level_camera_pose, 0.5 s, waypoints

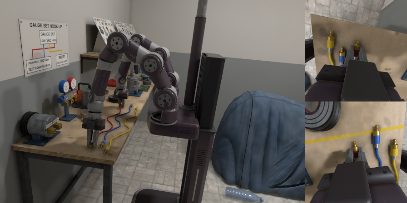R -181 527 1447, 3 95 31, 100 0 -10, 17. L -243 527 881, -3 97 -24, -99 0 13, 17. Base. Camera 1347, 3 32 95, 100 -8 0
R455632612503595531600500490017 L439632470497597476401500513017 B500500500

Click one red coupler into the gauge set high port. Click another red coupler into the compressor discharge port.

R450613606495595530599500516000 L436619471490597478409500541000
